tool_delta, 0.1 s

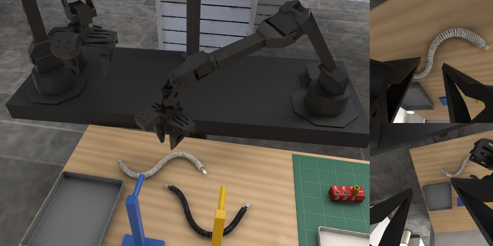R -233 449 668, -2 100 0, 99 2 -11, 66. L -51 667 626, -14 98 -14, 73 1 -69, 38. Camera 740, 0 68 73, 100 0 0

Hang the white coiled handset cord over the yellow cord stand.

R500500500500500500500 L500500503500500500500
